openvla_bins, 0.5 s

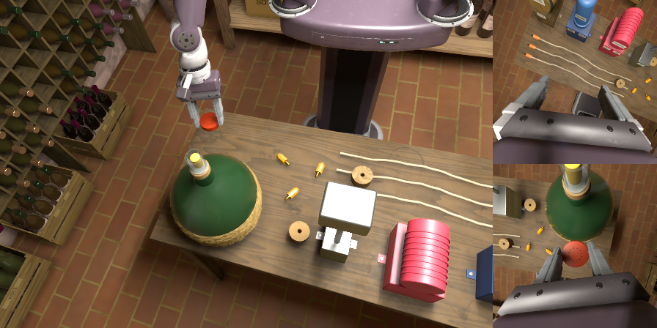R -94 -110 905, 14 72 68, -99 8 12, 49. L 622 -160 708, 10 76 65, -99 0 15, 94. Base. Camera 1037, -13 -46 -88

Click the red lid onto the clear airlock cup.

106 150 59 128 128 128 103 128 128 128 128 128 128 255 128 128 128
